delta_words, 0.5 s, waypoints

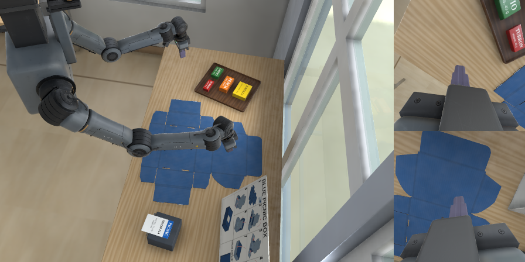R 210 1417 893, 24 97 9, 35 0 -94, 0. L -17 1420 1494, 10 99 4, 36 0 -93, 0. Base. Camera 2324, 4 82 57, 100 -4 0

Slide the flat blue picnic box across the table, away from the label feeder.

R left 3 down 1 near 1 tipaway 0 L left 2 down 1 cw 1 tipright 1 open 1 B444552368
